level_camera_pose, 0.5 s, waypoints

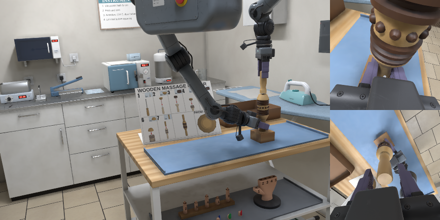R 435 211 1378, 0 100 0, -4 0 -100, 54. L 442 458 1381, 82 41 39, 43 0 -90, 29. Base. Camera 536, -2 25 97, 100 6 0
R609553595500600500496500400054 L611614595582541539543500410029 B500500500

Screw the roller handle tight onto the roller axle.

R609553595500600500495500400022 L611614595582541539543500410001
